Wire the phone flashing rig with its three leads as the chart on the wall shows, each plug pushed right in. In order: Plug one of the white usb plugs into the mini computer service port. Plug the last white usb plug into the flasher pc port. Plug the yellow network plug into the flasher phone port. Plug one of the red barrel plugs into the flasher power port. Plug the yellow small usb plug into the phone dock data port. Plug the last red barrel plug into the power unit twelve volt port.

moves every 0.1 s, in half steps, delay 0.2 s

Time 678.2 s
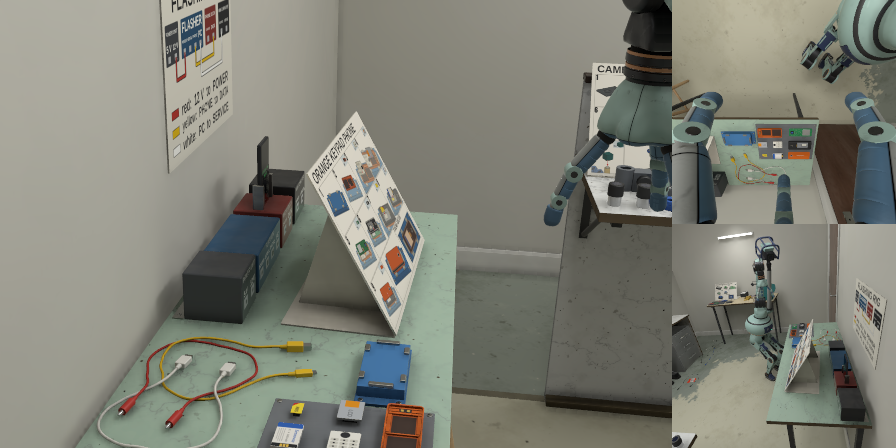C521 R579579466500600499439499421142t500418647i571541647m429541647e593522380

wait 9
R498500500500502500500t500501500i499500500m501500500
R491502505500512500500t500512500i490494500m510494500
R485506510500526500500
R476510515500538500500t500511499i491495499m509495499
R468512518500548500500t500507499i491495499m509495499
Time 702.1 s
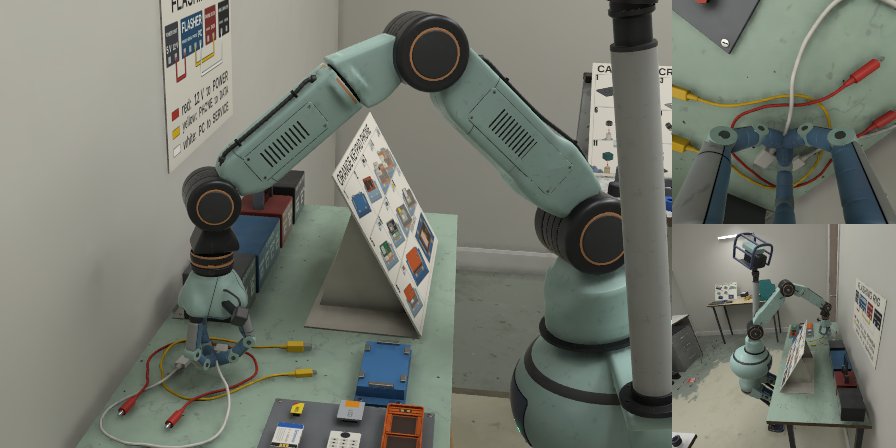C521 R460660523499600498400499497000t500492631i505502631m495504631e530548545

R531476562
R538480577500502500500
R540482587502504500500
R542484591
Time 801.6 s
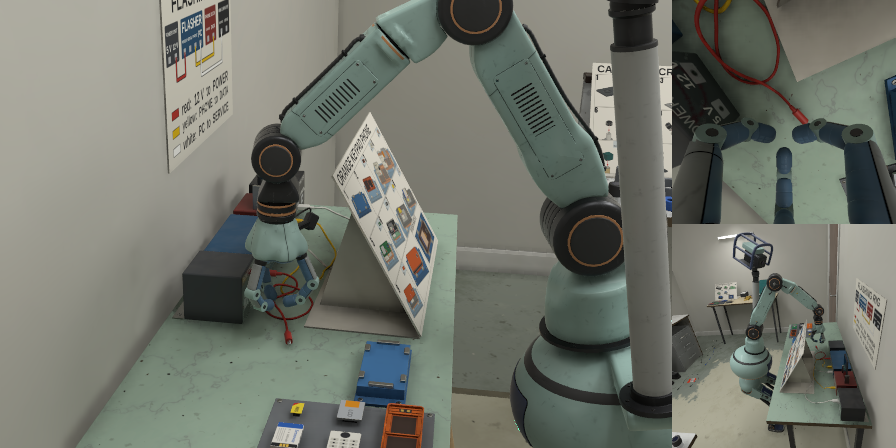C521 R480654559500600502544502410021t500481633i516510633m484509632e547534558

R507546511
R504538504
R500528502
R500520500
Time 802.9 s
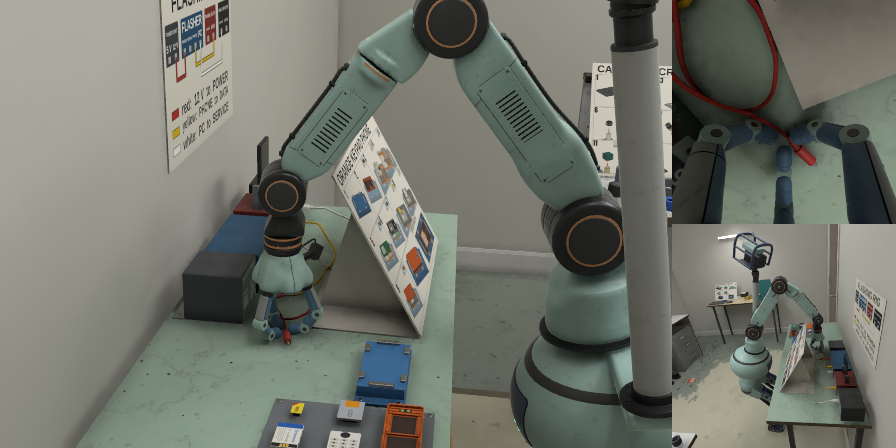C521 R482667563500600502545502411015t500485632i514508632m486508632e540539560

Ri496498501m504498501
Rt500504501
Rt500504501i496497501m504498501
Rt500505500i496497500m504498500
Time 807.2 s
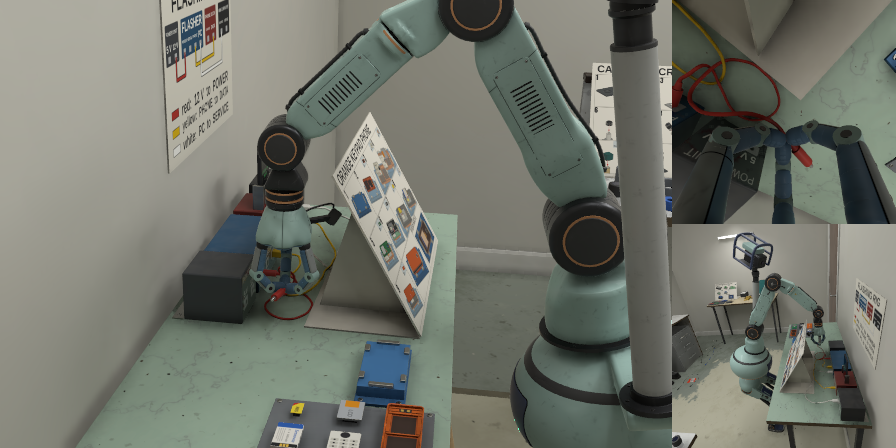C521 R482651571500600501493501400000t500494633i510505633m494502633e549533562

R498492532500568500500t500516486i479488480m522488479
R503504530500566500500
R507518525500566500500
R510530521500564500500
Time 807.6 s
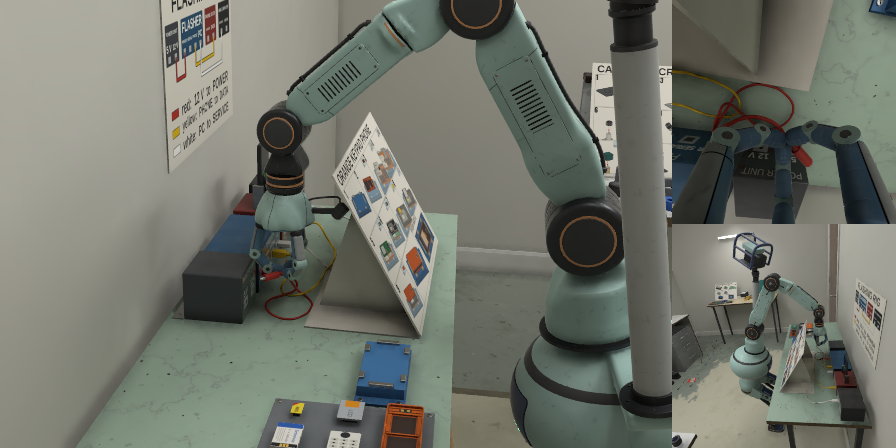C521 R482648578501600500445500416000t500494633i509505633m494502632e550533564

R510534517500556500500
R509534513500548502500
R507532511500538500500
R501528508500524500500
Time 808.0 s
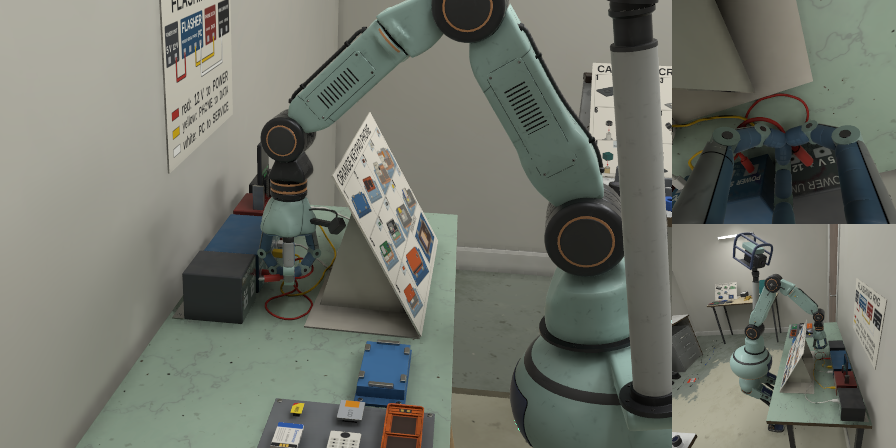C521 R484654583501600500413501450000t500494633i509505632m494502632e548535566

R495524506500514500500t500513490i483491486m518490484
R496514502500508500500t500509493i488494490m514493489
Rt500508494i490495492m512494491
hold
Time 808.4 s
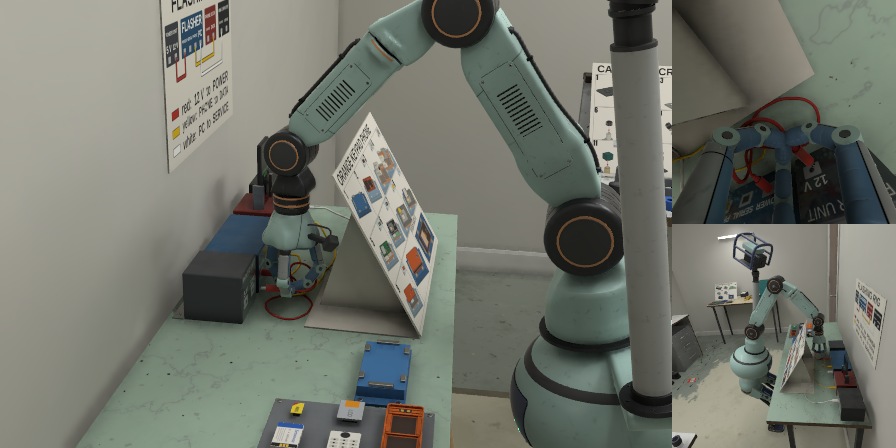C521 R484660585501600499405500470000t500494633i509504632m494502632e545537567

Ri489495492
hold
hold
R498502502502508504500m512494491
R493504505501514506500
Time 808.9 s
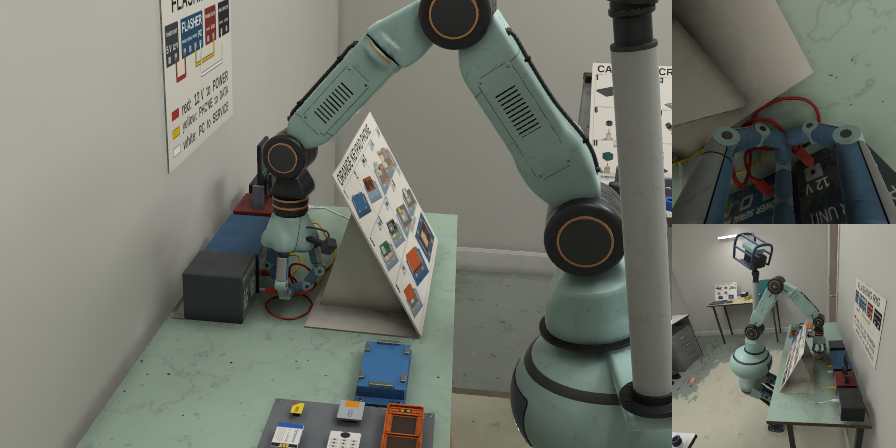C521 R484660585501600500404500471000t500494633i510505633m494502633e544537568

R491504505
R491504505500504500500
R492502503
R492502503
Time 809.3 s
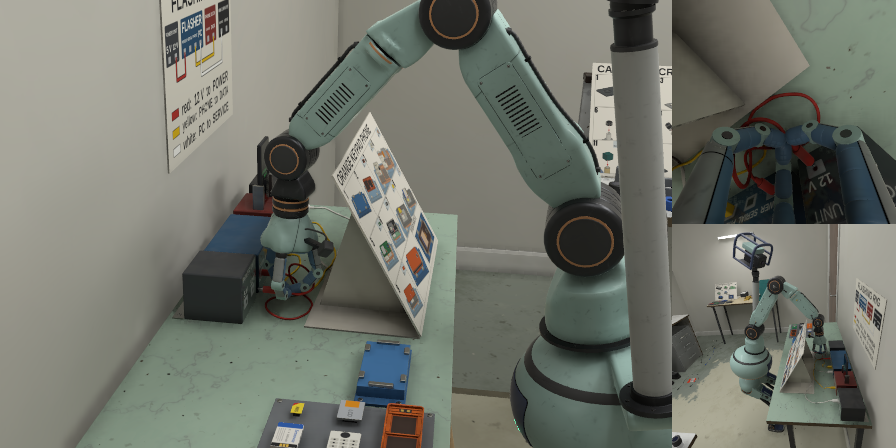C521 R483661585498600500403498477000t500494633i510505633m494503633e544537568

R494502503
R494502503
R494502501
R494500501
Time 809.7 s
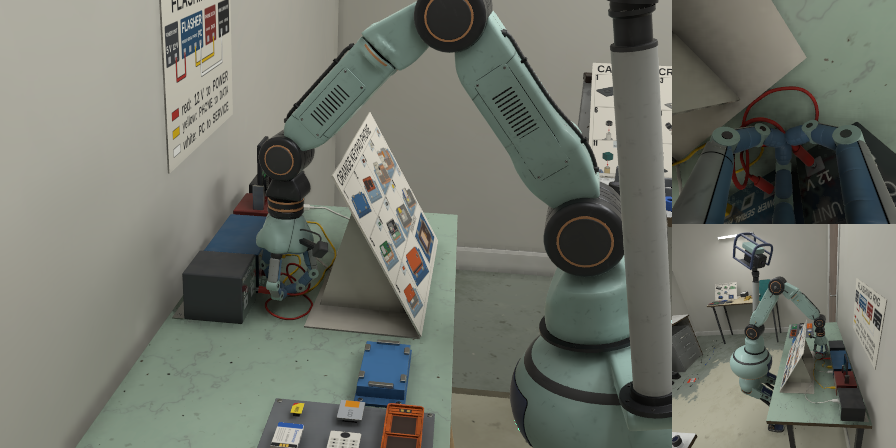C521 R481661586498600500402498478000t500494633i510505633m494503633e543538568

hold
Rt500509493i488494491m513493490
Rt500511492i486493489m515492488
Rt500512490i484492487m517491485
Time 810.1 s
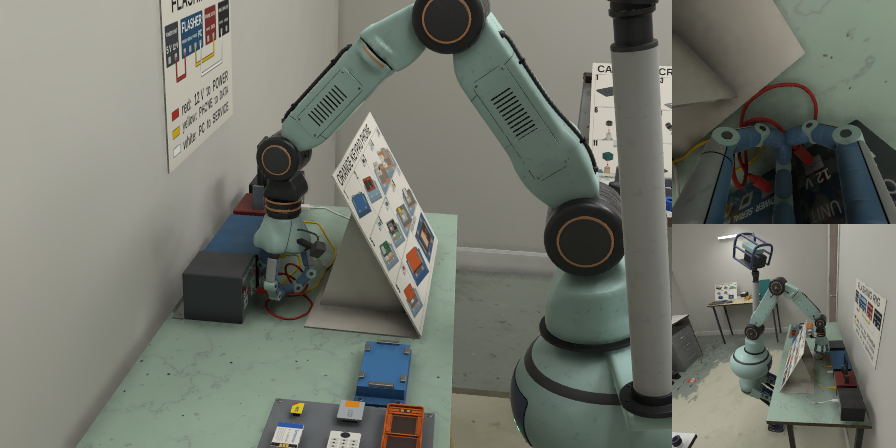C521 R480662586498600500402498478000t500494633i510504633m494502633e542539568

Rt500514489i482491485m519490483
Rt500515487i481490483m520489481
Rt500514489i482491485m519490483
Rt500515488i481491484m520490482
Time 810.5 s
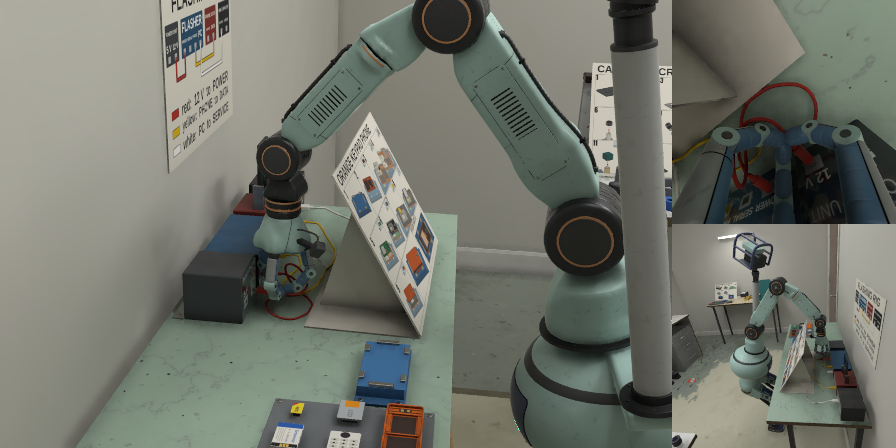C521 R480662586498600500402498478000t500494633i510504632m494502633e542539568

Ri481490483m520489481
Rt500516487m521489480
Ri480490482
Rt500516486i479489481m522489479
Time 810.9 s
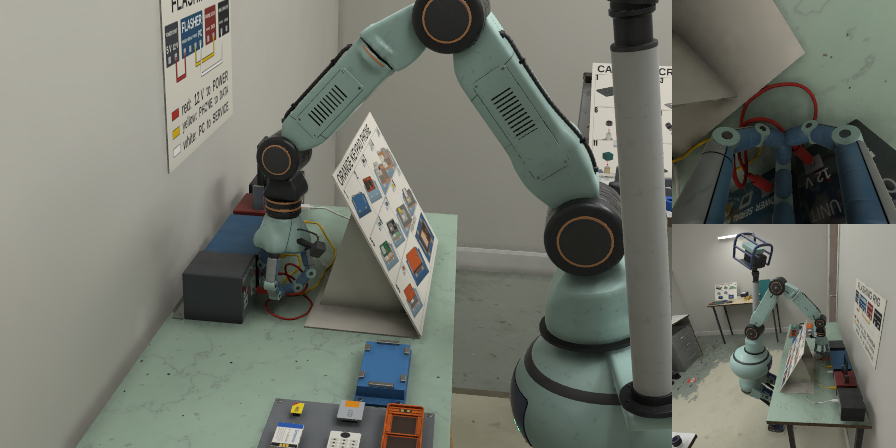C521 R480662586498600500402498478000t500494633i510504632m494502633e542539568

Rt500517486
hold
hold
Rm522488478
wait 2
R496500500500504502500
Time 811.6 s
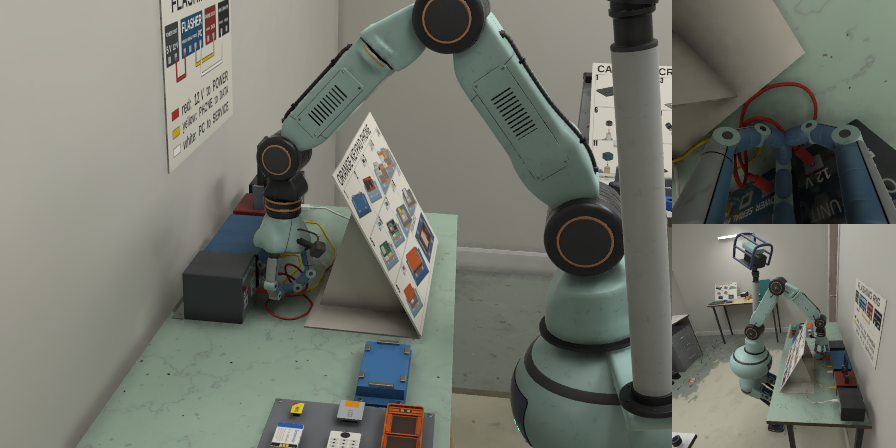C521 R480662586498600500402498478000t500494633i510504632m494502633e542539568

R492500499500512504500
R488498501502520504500
R486498500501526506500
R484500500501528508500t500516487i480491483m521489481
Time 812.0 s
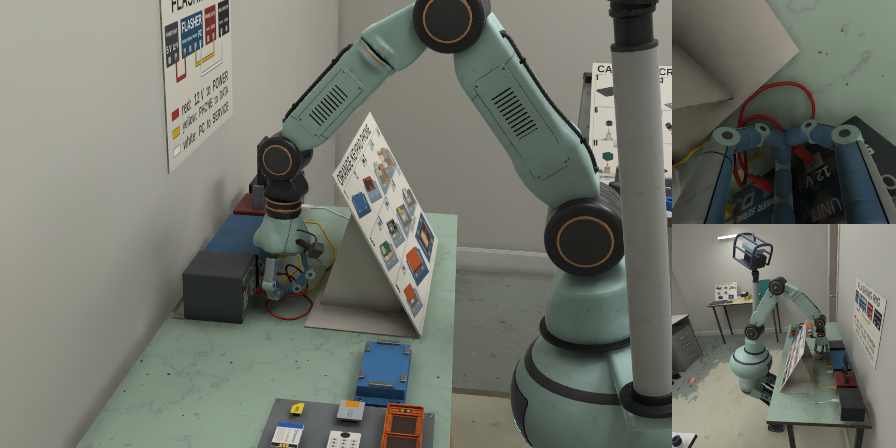C521 R479662586497600500401497484000t500494633i510503632m494502633e542539568

R480500500501530508500t500514489i483493486m518491484
R478500500501530508500t500512491i486495489m515493488
R476498501501530508500t500510493i489498492m512496491
R473498503499520506500t500508495i493501496m508499495
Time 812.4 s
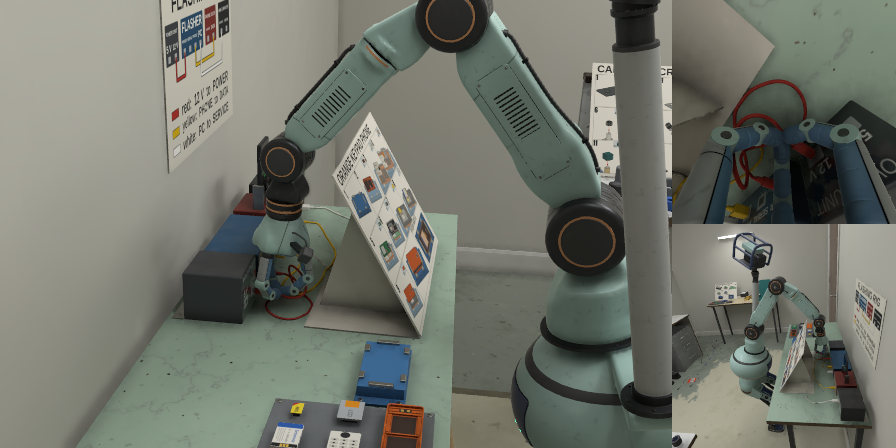C521 R478662586493600503400493505000t500492634i510501632m494500633e543538568

R473498503t500507496i494502497m507500496
Rm507500496
hold
hold
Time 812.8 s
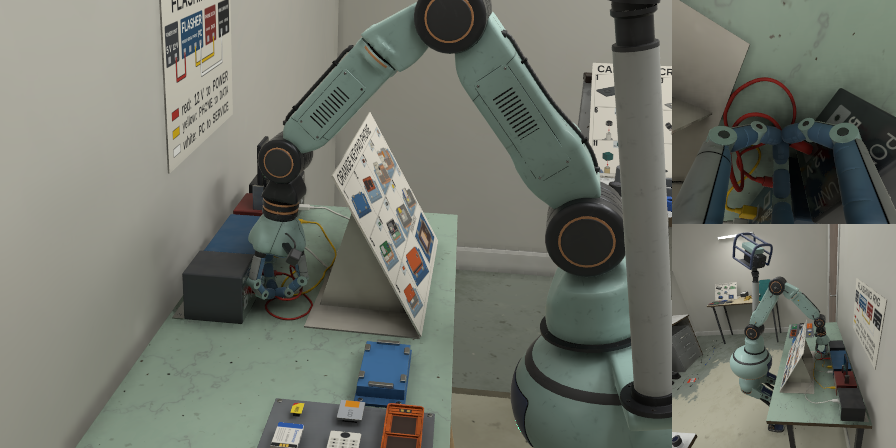C521 R476662586491600503402490516002t500490635i510500632m494500633e542539568

R490500501
R496500502
R500500500
R504500498
hold
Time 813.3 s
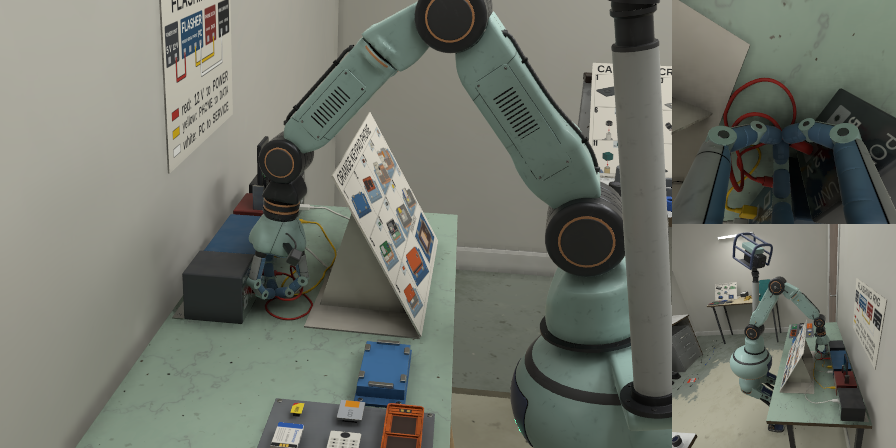C521 R476661586490599503402490516002t500489635i510501633m494500633e543538568

hold
hold
R502502500
R506502499
R506500499
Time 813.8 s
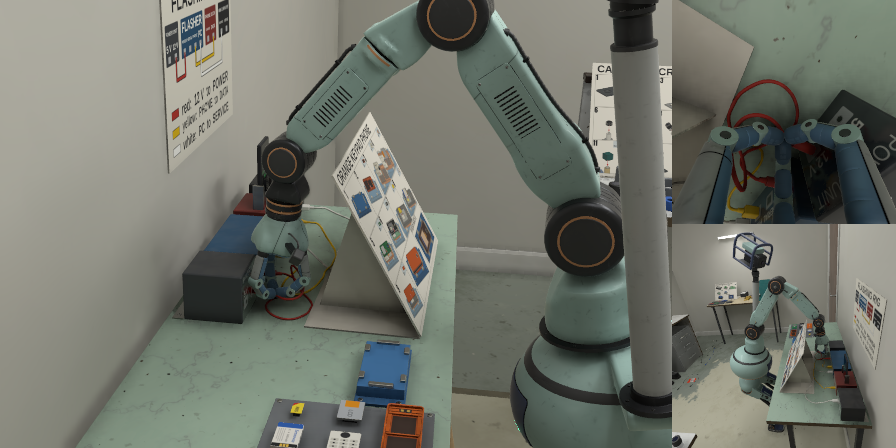C521 R477661586490599503402489516001t500491635i511503633m494502633e543538567

hold
hold
hold
Rt500502499i496499498m503497498
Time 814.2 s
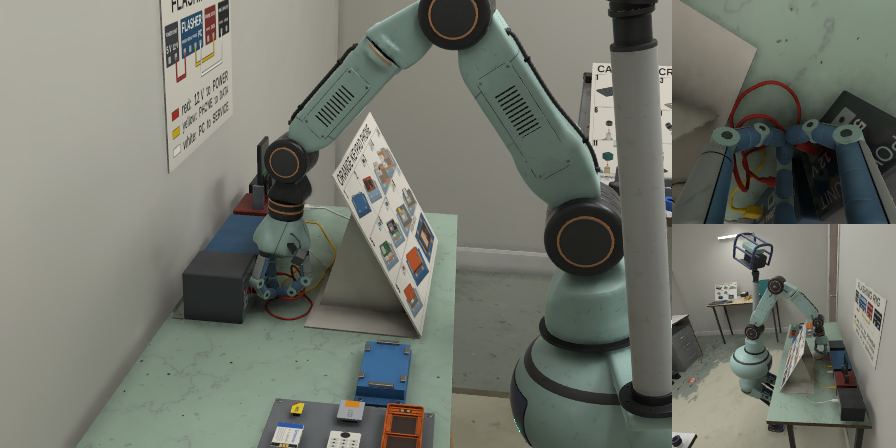C521 R478661586490599503402489516001t500493634i511505634m495503634e544537567

Rt500488507i507506506m490505507
Rt500474512i522514512m474515512
Rt500465512i524515511m467518512
Rt500467506i522513508
Rt500475500
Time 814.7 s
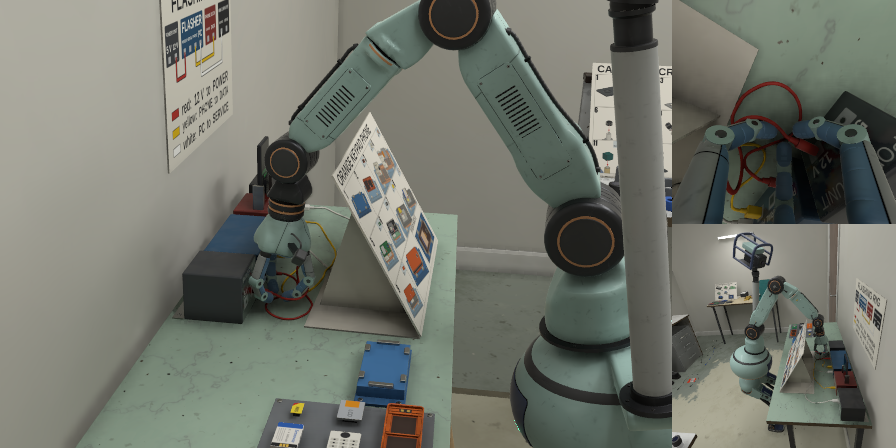C521 R478661586490599503402489516032t500477643i523513642m480512643e544537567

Rt500485497i506504501m495503500
Rt500494497i502501500
Rt500500498
Rt500503499
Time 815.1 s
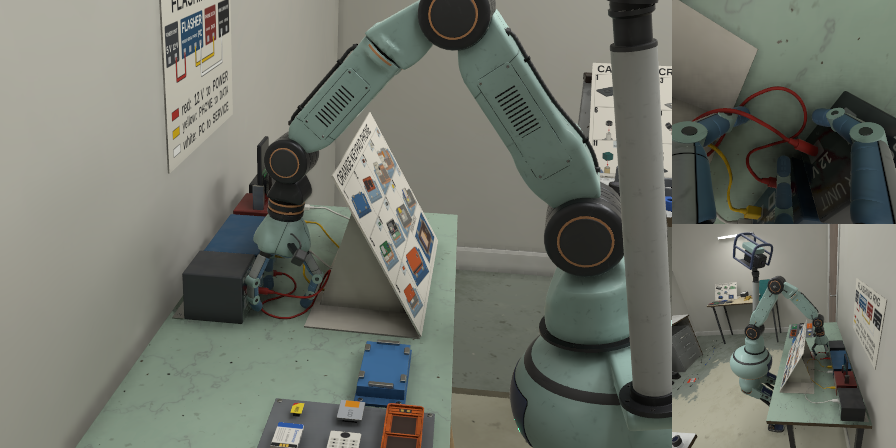C521 R478661586490599503402489516077t500449645i539522647m461522647e544537567

Rt500505499
Rt500505500
Rt500505501
Rt500502503
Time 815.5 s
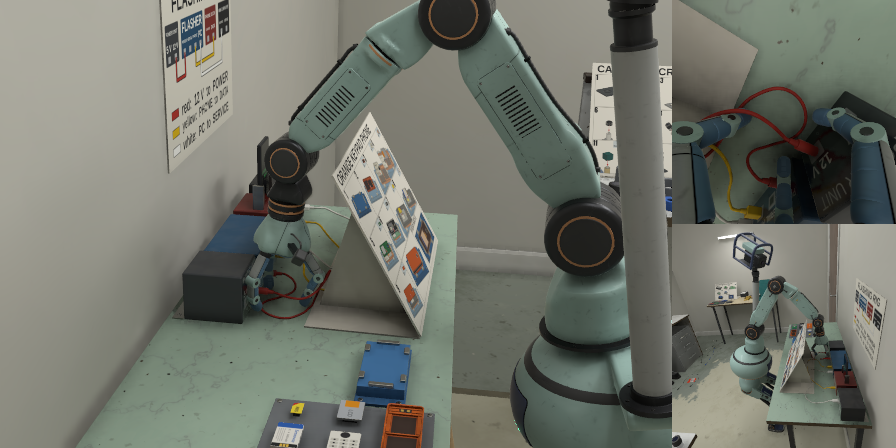C521 R478661586490599503402490516075t500453643i539522647m461522646e544537567

Rt500500503
hold
hold
hold
R502492500
